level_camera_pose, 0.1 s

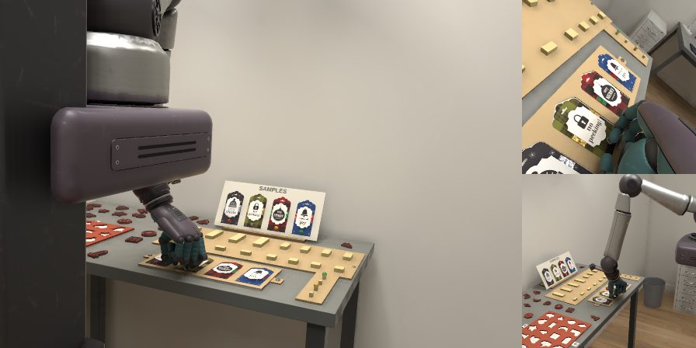R -148 348 949, -7 100 3, 93 8 -36, 6, tips 17 31 107, 18 61 105, 6 44 74, -10 40 66, -21 39 60. Base. Camera 348, 1 15 99, 100 -6 0
R463587487493600503593508464006t500500500i500500500m500500500r500500500l500500500 B500500500

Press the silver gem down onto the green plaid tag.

R463588487492600503593509464006i499501504l501500500
